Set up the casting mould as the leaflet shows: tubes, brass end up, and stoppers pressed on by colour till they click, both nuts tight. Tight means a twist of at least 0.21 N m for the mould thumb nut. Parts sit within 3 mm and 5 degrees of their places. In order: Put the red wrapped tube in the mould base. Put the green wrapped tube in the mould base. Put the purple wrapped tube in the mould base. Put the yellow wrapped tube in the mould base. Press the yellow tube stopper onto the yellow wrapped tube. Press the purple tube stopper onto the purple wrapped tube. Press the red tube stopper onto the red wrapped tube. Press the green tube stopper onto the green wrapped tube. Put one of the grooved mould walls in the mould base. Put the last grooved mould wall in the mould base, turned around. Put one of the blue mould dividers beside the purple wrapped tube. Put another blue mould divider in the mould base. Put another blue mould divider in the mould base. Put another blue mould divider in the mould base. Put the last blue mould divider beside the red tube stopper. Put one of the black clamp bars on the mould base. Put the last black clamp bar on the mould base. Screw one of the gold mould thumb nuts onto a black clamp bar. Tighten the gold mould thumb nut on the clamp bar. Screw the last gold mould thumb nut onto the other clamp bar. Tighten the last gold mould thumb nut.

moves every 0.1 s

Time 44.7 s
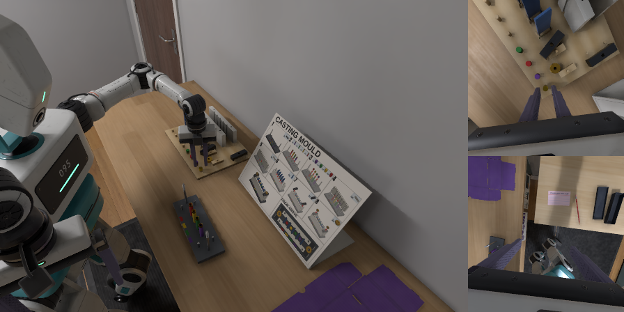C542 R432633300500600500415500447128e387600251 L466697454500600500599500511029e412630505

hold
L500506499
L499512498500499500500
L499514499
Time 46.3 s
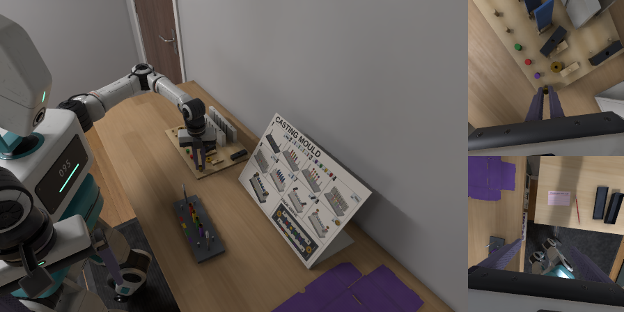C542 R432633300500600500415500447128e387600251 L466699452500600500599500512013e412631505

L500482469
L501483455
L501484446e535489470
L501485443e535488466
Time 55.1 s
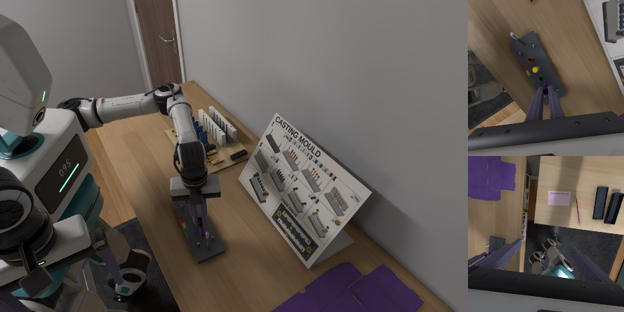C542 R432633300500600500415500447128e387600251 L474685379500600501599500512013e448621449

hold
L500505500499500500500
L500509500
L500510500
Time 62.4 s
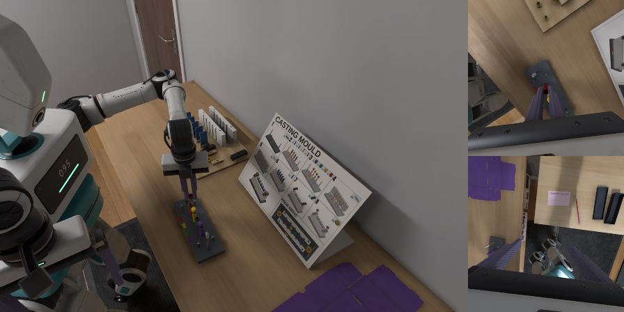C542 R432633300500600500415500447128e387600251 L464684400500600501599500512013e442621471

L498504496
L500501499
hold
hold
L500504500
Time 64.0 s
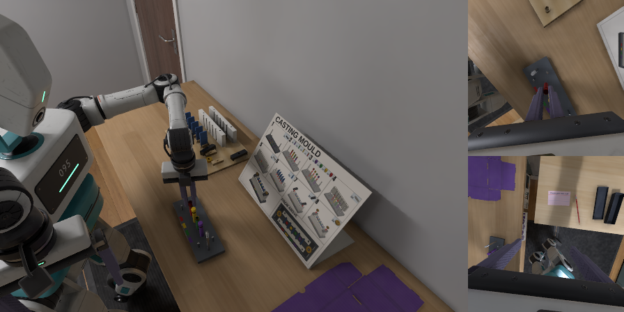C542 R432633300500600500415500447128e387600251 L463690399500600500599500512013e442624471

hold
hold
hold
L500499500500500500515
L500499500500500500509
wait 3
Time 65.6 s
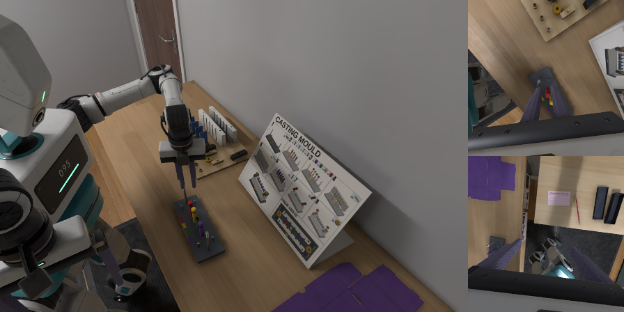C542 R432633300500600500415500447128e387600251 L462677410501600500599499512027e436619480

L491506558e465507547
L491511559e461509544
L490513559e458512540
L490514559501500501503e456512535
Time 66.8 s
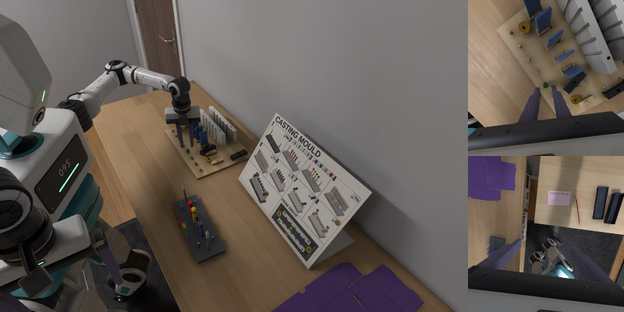C542 R432633300500600500415500447128e387600251 L450696480500600499599500512029e384632515

L500506502
hold
L500500500
hold
L500503500
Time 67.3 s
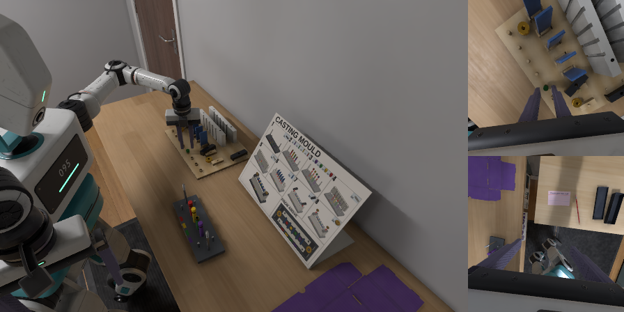C542 R432633300500600500415500447128e387600251 L450697480500600500599500512029e383632516

L500508500
L500512500
L500514500
L500511500500500500471
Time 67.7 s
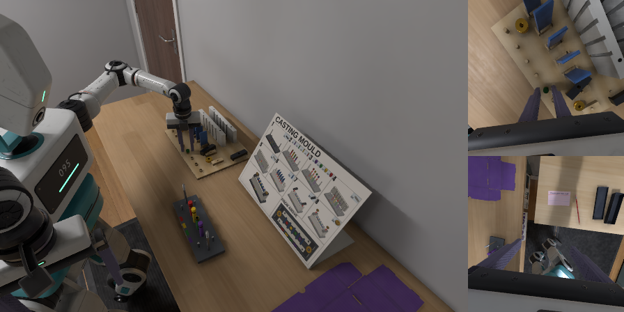C542 R432633300500600500415500447128e387600251 L450701480500600500599500512029e384632516

hold
hold
hold
hold
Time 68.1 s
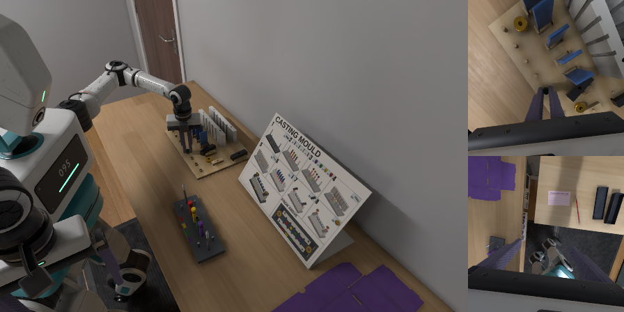C542 R432633300500600500415500447128e387600251 L450703480500600500599500512014e384632516

hold
L500496500
L500488499
L501475496
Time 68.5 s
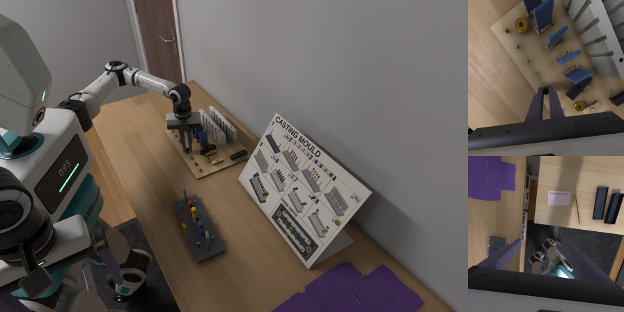C542 R432633300500600500415500447128e387600251 L450701480500600500599500512013e383632516

L503461489
L505457476
L508462462e533490491
L510472451e543486486
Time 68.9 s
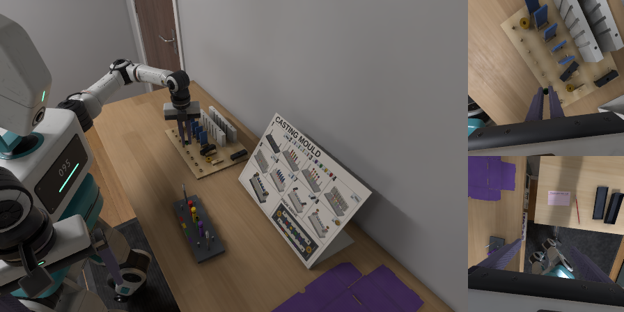C542 R432633300500600500415500447128e387600251 L452685473500600500599500512013e392629514

L511482444
L512490441500500500500
L513496440
L513499439
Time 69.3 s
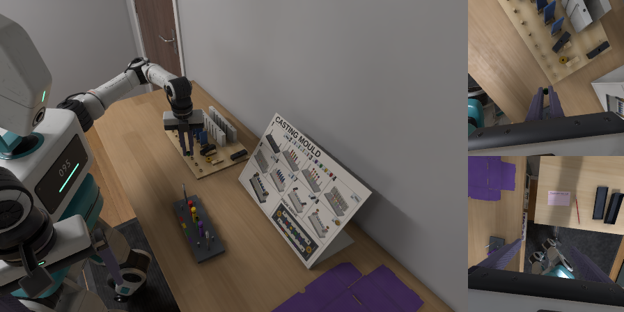C542 R432633300500600500415500447128e387600251 L458678444500600501599500512013e414624503

L512500439
L512501440e540492460
L513501440e536491457
L513500440e533493453
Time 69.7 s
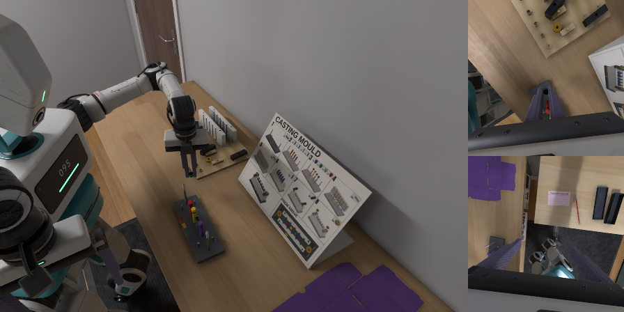C542 R432633300500600500415500447128e387600251 L463678418499600501599501512013e433621485

L513500440e529494450
L512503442
L512507446
L510512458
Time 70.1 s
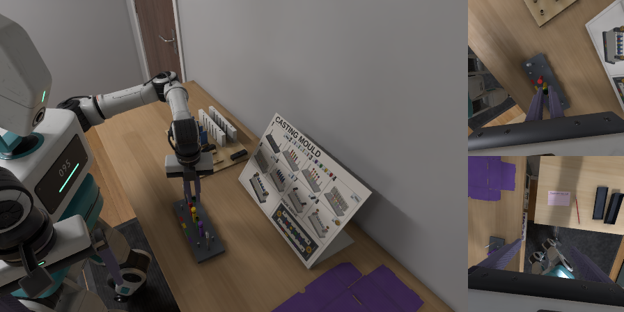C542 R432633300500600500415500447128e387600251 L469680392499600501599501512013e445619462

L506516477
L503513491
L502506498
hold
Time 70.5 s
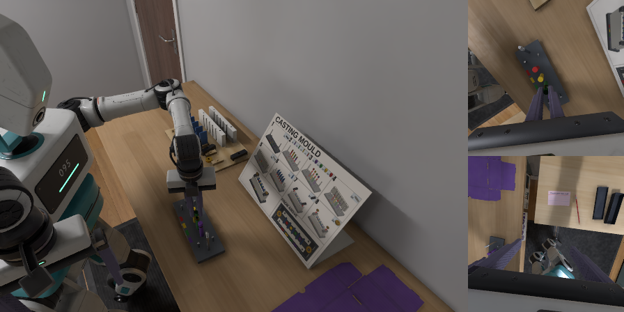C542 R432633300500600500415500447128e387600251 L470685385500600500599500512013e447622456

hold
hold
L500504501
L500509502
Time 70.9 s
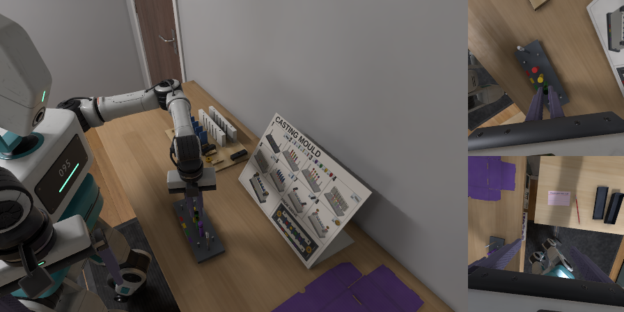C542 R432633300500600500415500447128e387600251 L470686386500600500599500512013e447622457

L500510501
L500509500
L500508500
L500507501
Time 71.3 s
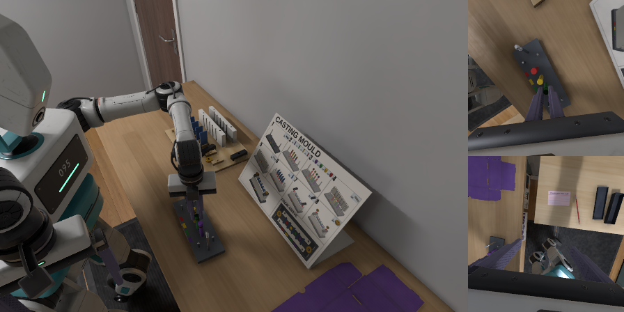C542 R432633300500600500415500447128e387600251 L470689386500600500599500512013e447624457

L500505501
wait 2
L500502500500500500500
L500500500
L500499500
hold
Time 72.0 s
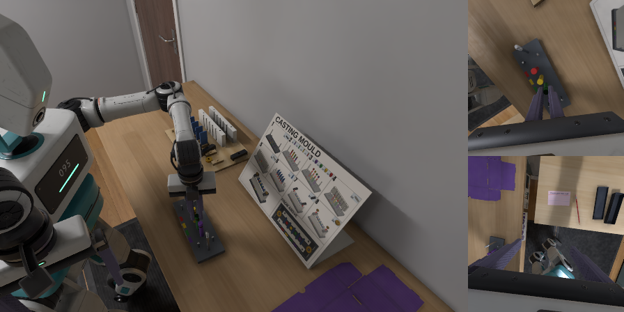C542 R432633300500600500415500447128e387600251 L470689386500600500599500512013e447624457

hold
L500499500500500500514
L500499500500500500509
hold
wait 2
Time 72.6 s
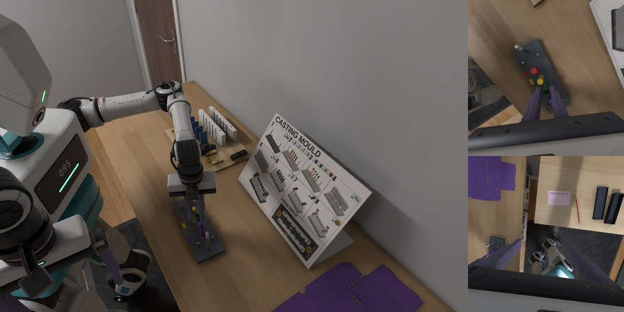C542 R432633300500600500415500447128e387600251 L470689386500600500599500512022e447624457

hold
L500496500
L500489501
L501485508500500500504
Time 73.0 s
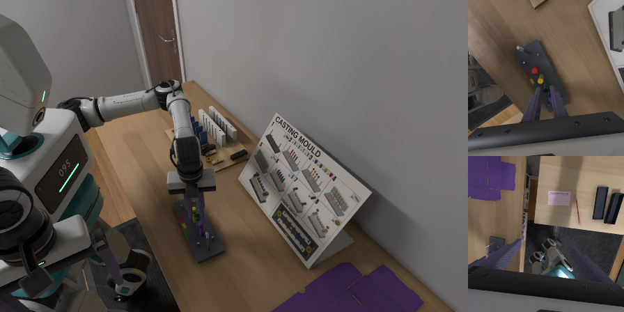C542 R432633300500600500415500447128e387600251 L470686386500600500599500512022e447623457

L503487521
L504492537500498500500
L505496551500497500500
L506498558500495500503
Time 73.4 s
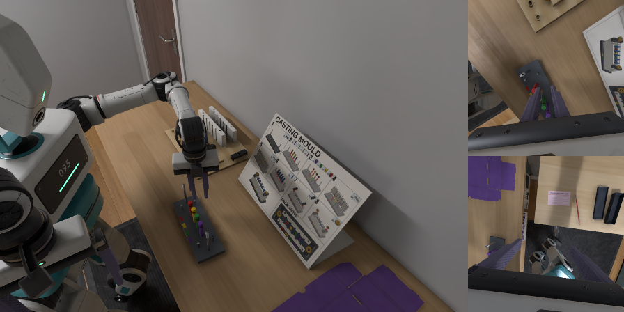C542 R432633300500600500415500447128e387600251 L472683404501600500599499515029e442622470

L506500559500493500500
L506500559500493501500e474501541
L507500559501492501500
L507500559501492500505
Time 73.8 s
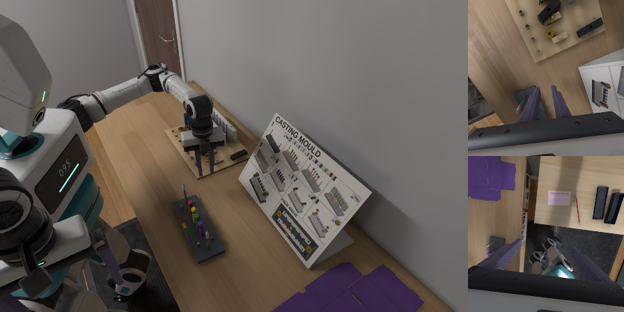C542 R432633300500600500415500447128e387600251 L475683431501600499596500527034e431623489

L506500560501492500500
L506500560501492500500
L507500559501492500500
L507500559500492500500
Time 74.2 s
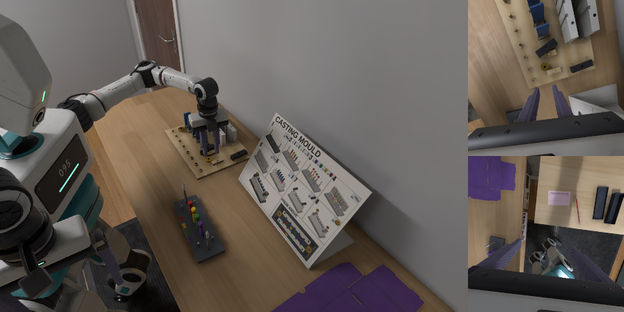C542 R432633300500600500415500447128e387600251 L477683457501600499592500538034e418626501

L507499559500492500500
L507499559501493500505e483498511
L507500559501493500500
L507500558501494500500
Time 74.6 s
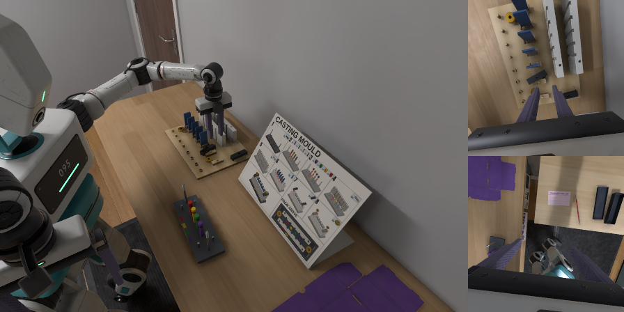C542 R432633300500600500415500447128e387600251 L480682484500600499587500549039e410626506

L506502556501496500500
L505504545501497500497
L503508528
L502508513
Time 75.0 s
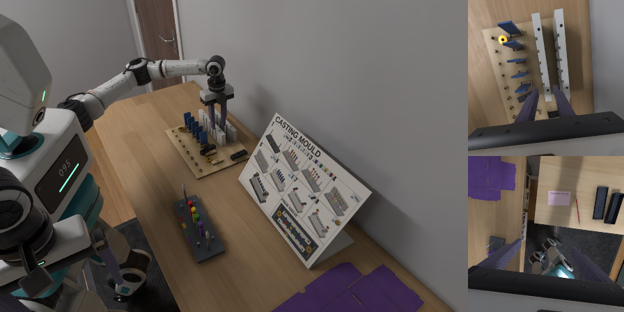C542 R432633300500600500415500447128e387600251 L482685500500600499586501552038e408627507

hold
hold
L500500500
hold
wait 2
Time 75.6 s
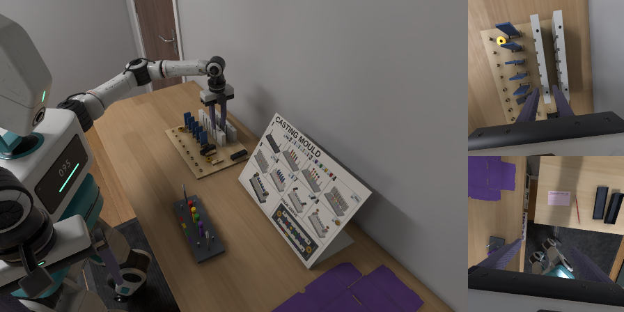C542 R432633300500600500415500447128e387600251 L482685501500600500586500551036e408628508

L500507500
L500516500
L500524500
L500527500
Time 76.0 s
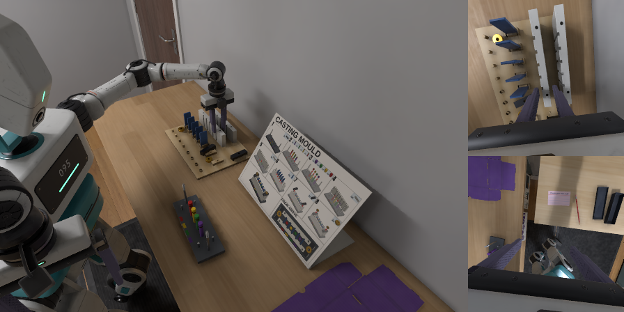C542 R432633300500600500415500447128e387600251 L482690501500600500586500551036e407629508

L500524500
L500518500500500500464
L500510500
hold
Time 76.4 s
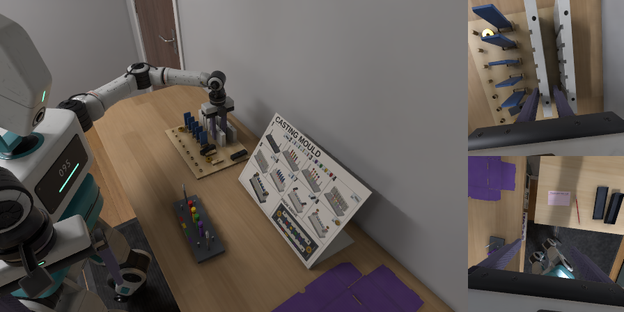C542 R432633300500600500415500447128e387600251 L482700501500600500586500552036e407631508

hold
hold
hold
L500499500
L500495500
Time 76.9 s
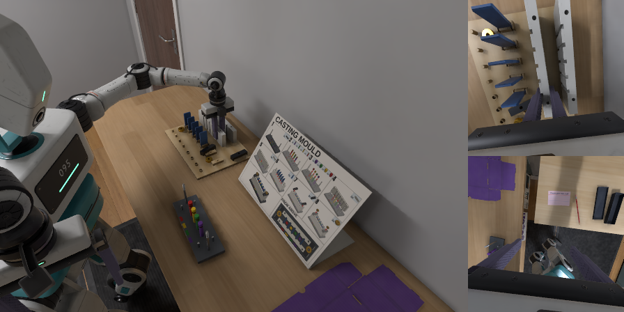C542 R432633300500600500415500447128e387600251 L482700501500600500586500551019e407631508

L500489500
L500482499
L500475497
L500466491
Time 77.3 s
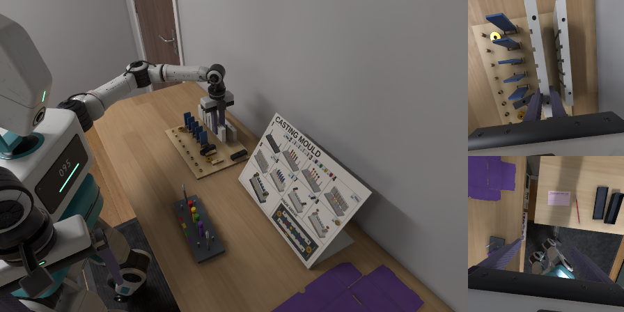C542 R432633300500600500415500447128e387600251 L482691500500600500586500552019e407630508

L500460483
L500462472e509486494
L500468462500501500500e510485493
L500476452
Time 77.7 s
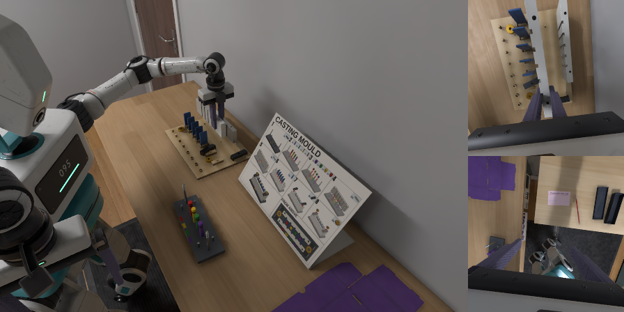C542 R432633300500600500415500447128e387600251 L482676486501600500586500551019e410624506

L500484445500502501500
L500492442
L500497441500501500500
L500501440500501500500
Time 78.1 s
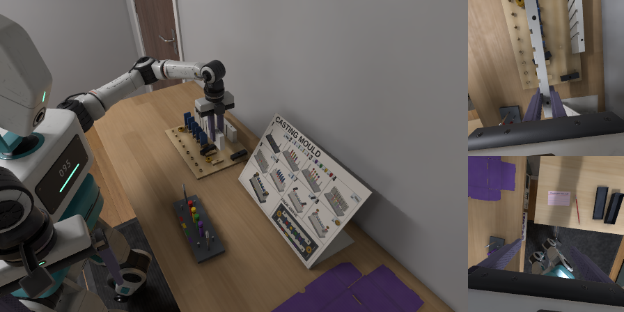C542 R432633300500600500415500447128e387600251 L482673460500600500587500550019e419622500

L499503439
L499504439500502500500
L500504440e526494471
L500504441500501500500e526495468
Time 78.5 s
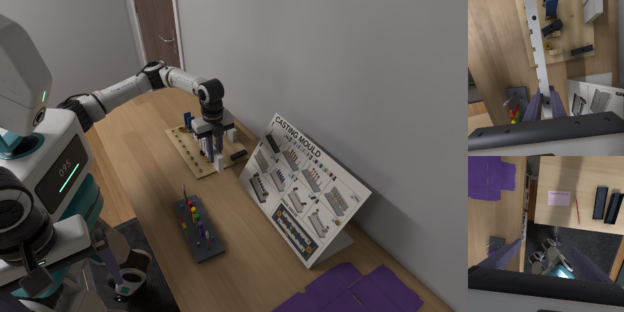C542 R432633300500600500415500447128e387600251 L482675433500600500588500548019e430620489

L500504440500501500500e525497465
L500504440500502500500e524496461
L500504440
L500504440500501500500
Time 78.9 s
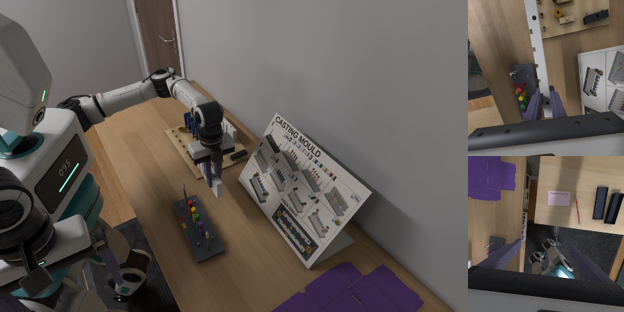C542 R432633300500600500415500447128e387600251 L483677406500600500589500546019e441619471

L500504441500501500500
L500507443
L500512447500501499500
L500518460
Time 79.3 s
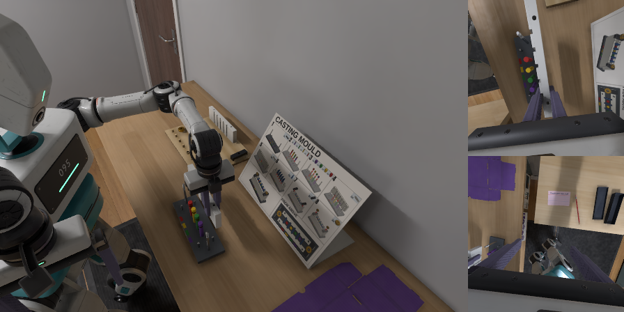C542 R432633300500600500415500447128e387600251 L483682382500600500589500545019e448620450

L500521474
L500518487
L500513496
L500506499
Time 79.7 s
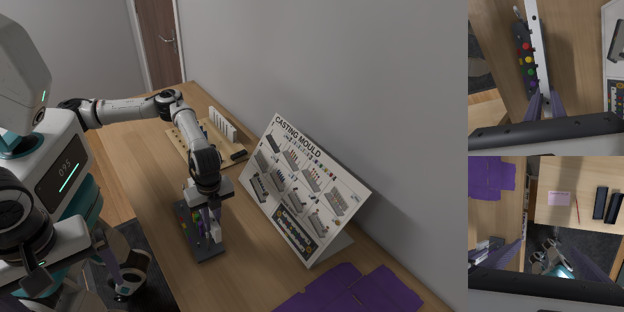C542 R432633300500600500415500447128e387600251 L483689377501600500589500545019e449624444

hold
hold
L496503500501500502500
L493507498502500502500
L495509498
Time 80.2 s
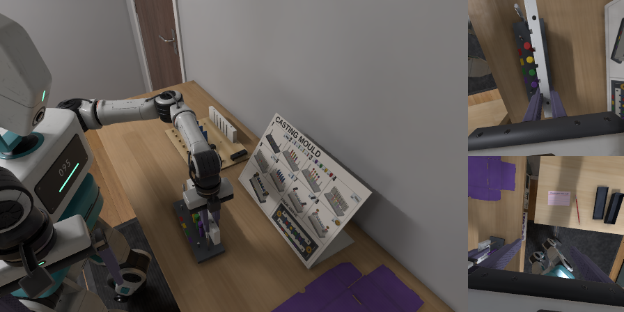C542 R432633300500600500415500447128e387600251 L481691376499600501589501545019e449625443

L499508500
L500511501
L500515501
L500514500
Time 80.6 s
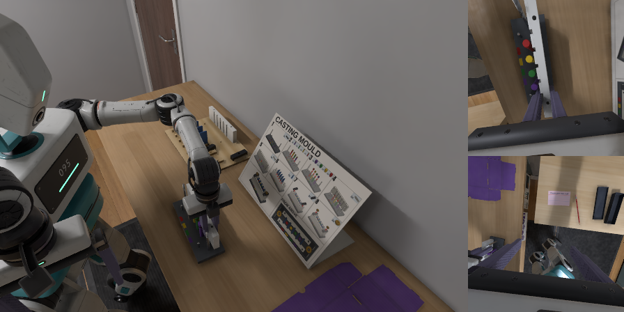C542 R432633300500600500415500447128e387600251 L481695376499600501589500545019e449628443

L499508500
L499503500
hold
hold
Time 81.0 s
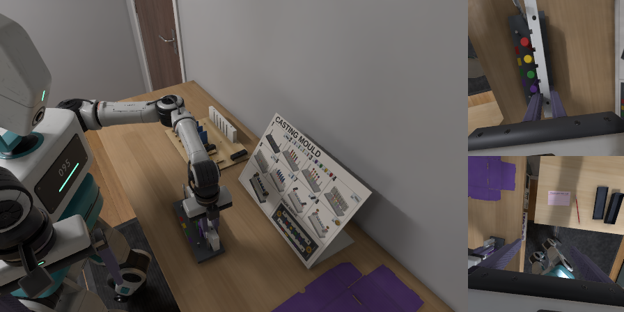C542 R432633300500600500415500447128e387600251 L481698376500600500589500545019e449629444

L500502500501500501514
L500502500501500501507
hold
hold
hold
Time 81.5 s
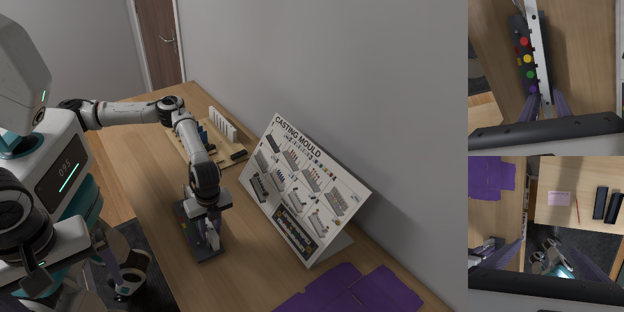C542 R432633300500600500415500447128e387600251 L481699376499600501589500545026e449629443

hold
L499499500
L500492500
L500484500
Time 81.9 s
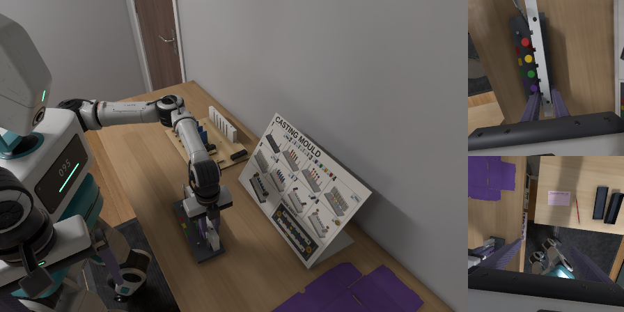C542 R432633300500600500415500447128e387600251 L481697376499600501589500545026e449628443

L500477500
L500474501
L501474503
L501477508500499500505
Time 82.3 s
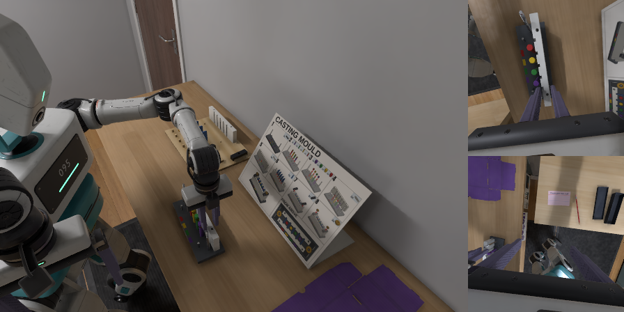C542 R432633300500600500415500447128e387600251 L481685377499600501589500545026e449623443

L503485523500495500500
L505492540500490500503
L506497552500480500500
L506499557500469500503
